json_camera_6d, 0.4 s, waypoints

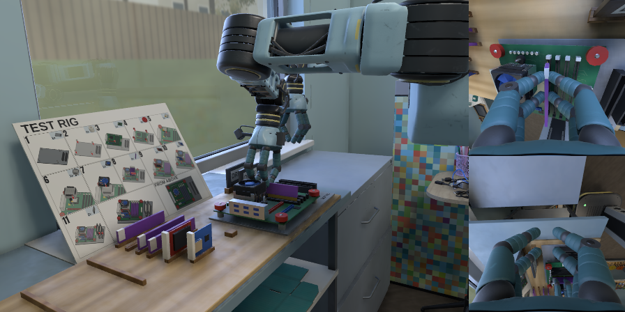R 173 -54 1156, -2 99 11, 81 8 -58, 17, tips 19 -17 131, 19 16 132, -19 17 131, -19 -17 131. L 66 62 930, -11 99 -1, 55 6 83, 0, tips 19 7 131, 19 -8 131, -19 -8 131, -19 7 130. Base. Camera 342, -5 -97 -22
{"right": {"position": [0.173, -0.054, 1.156], "rotation": [0.586, -0.073, 0.807, 0.810, 0.083, -0.580], "gripper": 0.017, "thumb": [0.019, -0.017, 0.131], "index": [0.019, 0.016, 0.132], "middle": [-0.019, 0.017, 0.131], "ring": [-0.019, -0.017, 0.131]}, "left": {"position": [0.066, 0.062, 0.930], "rotation": [-0.829, -0.084, 0.553, 0.550, 0.065, 0.833], "gripper": 0.000, "thumb": [0.019, 0.007, 0.131], "index": [0.019, -0.008, 0.131], "middle": [-0.019, -0.008, 0.131], "ring": [-0.019, 0.007, 0.130]}, "base": [0.000, 0.000, 0.000]}

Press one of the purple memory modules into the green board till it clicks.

{"right": {"position": [0.173, -0.054, 1.156], "rotation": [0.586, -0.075, 0.807, 0.810, 0.083, -0.580], "gripper": 0.017, "thumb": [0.018, -0.016, 0.131], "index": [0.019, 0.016, 0.131], "middle": [-0.019, 0.018, 0.131], "ring": [-0.019, -0.017, 0.131]}, "left": {"position": [0.067, 0.067, 0.933], "rotation": [-0.835, -0.089, 0.543, 0.539, 0.067, 0.840], "gripper": 0.000, "thumb": [0.018, -0.016, 0.118], "index": [0.019, 0.029, 0.102], "middle": [-0.019, 0.028, 0.106], "ring": [-0.019, -0.027, 0.103]}, "base": [0.000, 0.000, 0.000]}
